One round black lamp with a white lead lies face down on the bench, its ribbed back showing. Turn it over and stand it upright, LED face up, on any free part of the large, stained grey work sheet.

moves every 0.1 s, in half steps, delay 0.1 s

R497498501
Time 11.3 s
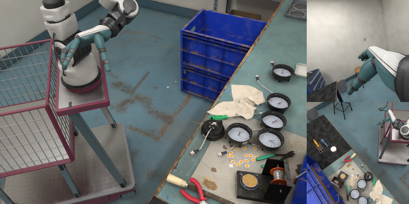C545 R445618411497552414408465482096t515488623i521606624m504606625r487607622e403546495

R505504504
R518514508499498497500
R535526514
R550540521499498497500
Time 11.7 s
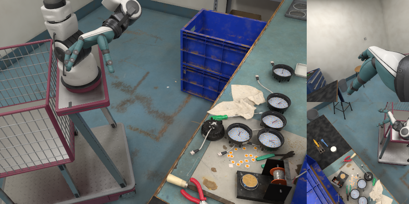C545 R448620412498551414408466482096t515488623i521606624m504606625r487607622e406546494

R566552524497496497500
R578562526497496495500
R583570530497496495500
R587572531497494495500
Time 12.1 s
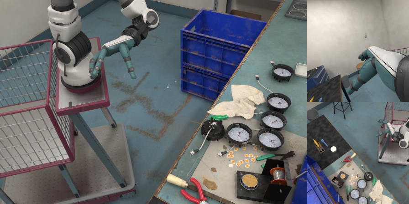C545 R464633417501550413407468480096t515488623i521606624m504606625r487607622e424547485

R588574532498494493500
R587574531498496493500
R585574529497496495500
R583574528497494495500e607560477
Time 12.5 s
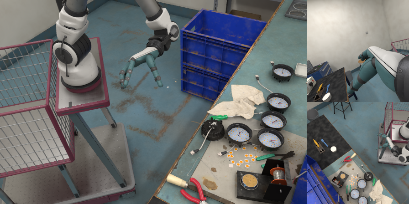C545 R484650424506547412407471478096t515488623i521606624m504606625r487607622e450555478

R581576529497494495500e601564481
R585580531497494495500e601572490
R583578530497494495500
R583580528497494495500
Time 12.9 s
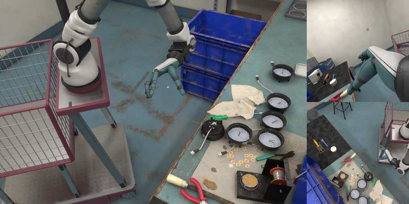C545 R503667431511545411407474475096t515488623i521606624m504606625r487607622e473570474

R580580527497494495500
R579580529497494495500
R579578529499496496500e566586510
R579580529500496494500e562590510
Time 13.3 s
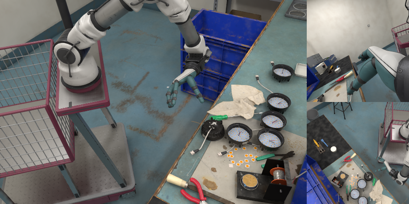C545 R521686437516543411407477472096t515488623i521606624m504606625r487607622e492588477

R568570523497494495500e552582514
R558560522497494495500
R545546517
R532532513
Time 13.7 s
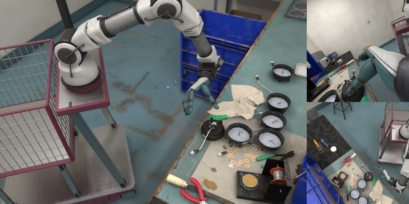C545 R536701442520541411407480470096t515488623i521606624m504606625r487607622e504606480

R517516506501498498500
hold
R499498502
hold
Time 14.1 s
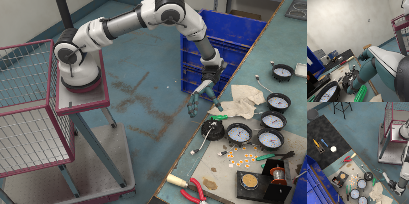C545 R540705443521541411407480469096t515488623i521606624m504606625r487607622e506612481

hold
hold
hold
R496492501
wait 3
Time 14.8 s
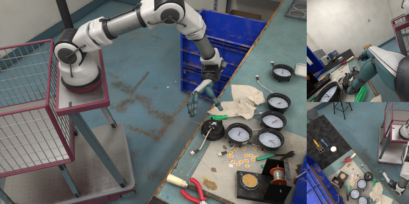C545 R540704443521541411407480469096t515488623i521606624m504606625r487607622e506612481

R502502494
R505510485
R510518476
R512522470
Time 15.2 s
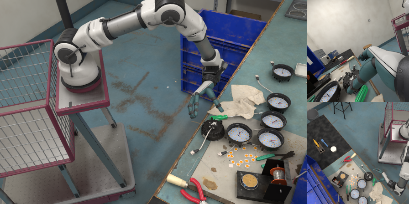C545 R540706441521541411407480469096t515488623i521606624m504606625r487607622e507613481

R513526468
R510526470
R508522471
R505518474
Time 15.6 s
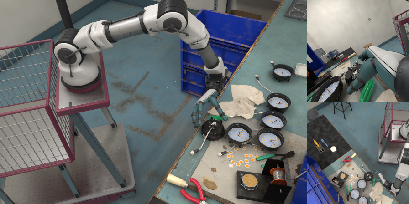C545 R544712434521541411407480469096t515488623i521606624m504606625r487607622e509619478

R503514480
R501510485
R500504494
hold
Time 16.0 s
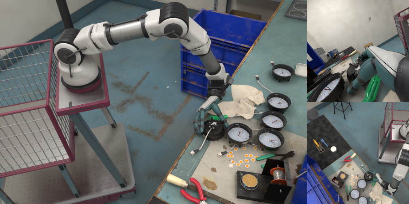C545 R545716429521541411407480469096t515488623i521606624m504606625r487607622e509623476

hold
Rt500505501i500495501m500494500r500494500
Rt500512501i500488501m500488500r500488500
Rt500514501i500486501m500488500r500488500
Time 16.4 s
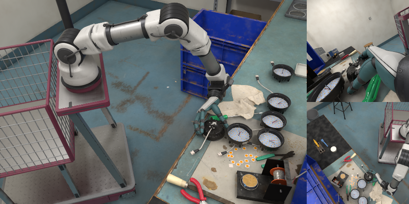C545 R545716429521541411407480469096t515489623i521604625m504605625r488605622e510623476

Rt500503500i500502500m500495500r500495500
Rt500506501i500497501m500499500r500496500
Rt500515502i500490501m500498500r500499500
R498496499t500525501i500484501m500494500r500498500
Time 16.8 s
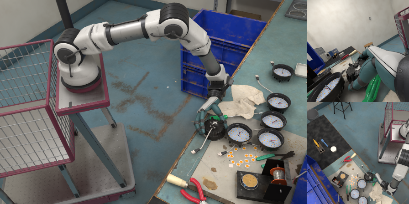C545 R545716429521541411407480469087t515495624i521598626m504596625r487594622e510623476

Rt500528501i500485501m500493500r500497500
Rm500493500
Rr500496500
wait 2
R497488501
R497478501
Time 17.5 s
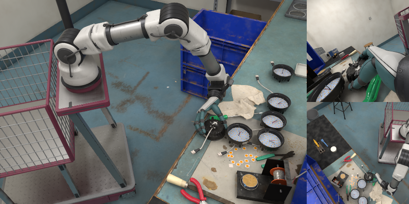C545 R545716429521541411407481469084t515497624i521596625m504595625r487594621e509623476

R499464502499498504500
R500450500499498508500e491472497
R499438497499496523500e489470496
R501432492499496540500e490472505
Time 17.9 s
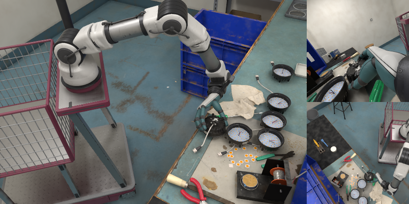C545 R545710429520542411408477468084t515497624i521595625m504595625r487594621e508618475

R503434484502496556500e496478524
R503438478507498568500e498482537
R501446471509496573500e498486531
R501456466513494574500e498490525
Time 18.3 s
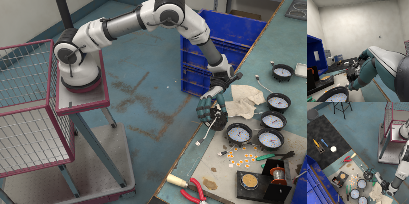C545 R545697426505549413425444465084t515497624i521595625m504595625r487594621e506612480

R498468461516494571500e497488516
R497472459519492570500e494484498
R494478456521488568500t502527500i499487501r500496501
R491484451525484570500
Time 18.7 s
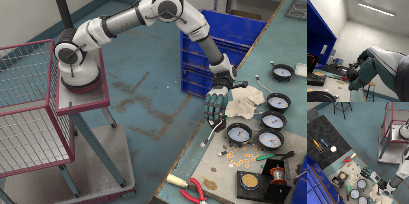C545 R545690418483554417460420456084t515497624i521595625m504595625r487594621e505609482

R489488452526482568500
R488490449526480568500
R487496451524478565500
R487500451525474563500
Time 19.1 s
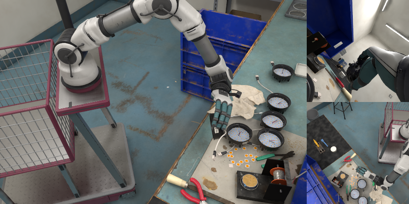C545 R542688406462553425516424438084t516497624i520596625m504595625r487594622e501602476

R485502451525470563500
R482504454524470561500t499527500r501497500
R480508453523468563500
R480512453523470563500
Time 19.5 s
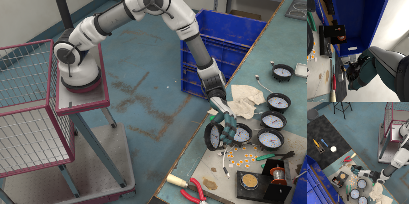C545 R539689395453546424561454435084t516497624i520596625m504595625r487594622e496595470

R481518456522472560500
R482520458521476556500
R486522468516482546500e489500469
R489524477511486535500
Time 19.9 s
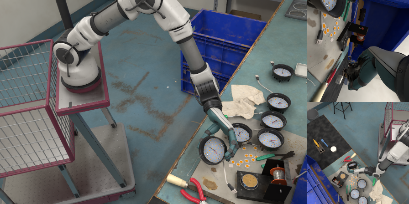C545 R536693385450535421584499446084t516497624i521596625m504595625r488594622e491591464

R492524487507492522500t498527500i500486501r500497500
R497516497504496508500
R498508499
R497500501
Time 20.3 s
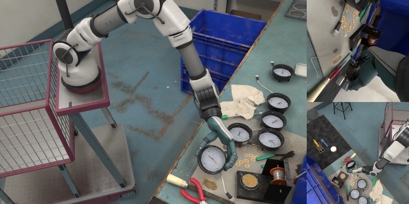C545 R535698381450531419587518453084t515497624i521596625m504595625r488594622e491593460

hold
hold
R497496501
hold
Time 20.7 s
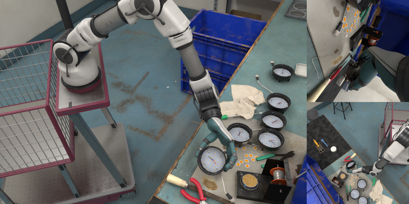C545 R534699381450531419587518453084t515497624i521595625m504595625r488594622e492594460

R497500501
R497508501
R497516501
R497524501
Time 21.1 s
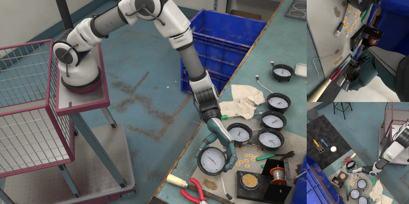C545 R534700381450531419587518453084t515497624i521595625m504595625r488594622e492595460

R499526502
R499526502
R497520501
R497518501
